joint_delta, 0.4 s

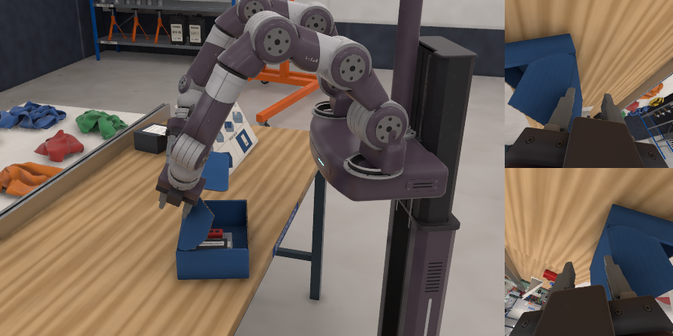R joints 7 24 41 82 59 39 15, 504 -121 197, 20 51 -84, -90 -23 -36, 50. L joints 9 34 23 94 61 40 10, 509 137 205, 20 -53 -82, 90 -23 37, 46. Torso joints 793. Base. Camera 440 1312 821, -9 -91 -41, -100 10 -1

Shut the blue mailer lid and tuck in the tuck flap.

R501500501499502499497500 L498494506505511490492501 T501 B500500500
